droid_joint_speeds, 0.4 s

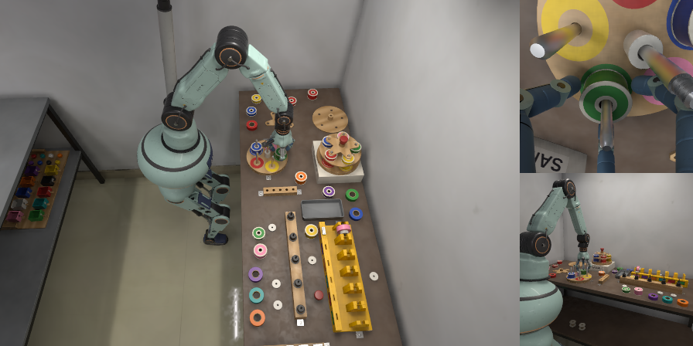R joints 5 24 122 2 26 -97, 386 -38 48, 0 0 -100, 0 100 0, 57, tips 0 -37 146, 32 18 147, -32 18 146. Torso joints 270. Base. Camera 242 -947 1290, 3 54 -84, 100 -5 0

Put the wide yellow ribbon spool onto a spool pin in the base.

[0.01, -0.29, -0.04, -0.01, 0.33, 0.01, 0.59, 0.000, -0.003, 0.000, 0.000, 0.000, 0.000, 0.000, 0.000, 0.000, 0.000, 0.000, 0.000, 0.000]
